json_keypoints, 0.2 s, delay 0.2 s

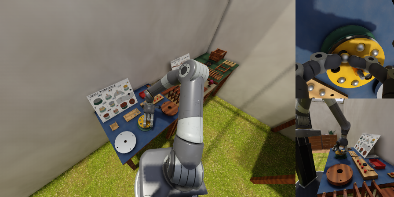R 500 96 871, -21 4 -98, -96 18 21, 11, tips 0 -18 158, 30 94 176, 0 17 160, -30 96 176. Base. Camera 18 150 1703, 66 -6 -75, -9 -100 0
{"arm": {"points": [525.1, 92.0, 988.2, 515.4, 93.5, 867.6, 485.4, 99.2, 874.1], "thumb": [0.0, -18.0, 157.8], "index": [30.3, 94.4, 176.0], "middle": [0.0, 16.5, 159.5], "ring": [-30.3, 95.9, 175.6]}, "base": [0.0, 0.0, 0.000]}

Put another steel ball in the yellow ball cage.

{"arm": {"points": [525.0, 92.1, 988.4, 518.6, 92.9, 867.0, 482.1, 99.9, 875.0], "thumb": [0.0, -22.3, 157.8], "index": [30.3, 94.8, 176.0], "middle": [0.0, 20.7, 159.6], "ring": [-30.3, 98.8, 174.6]}}
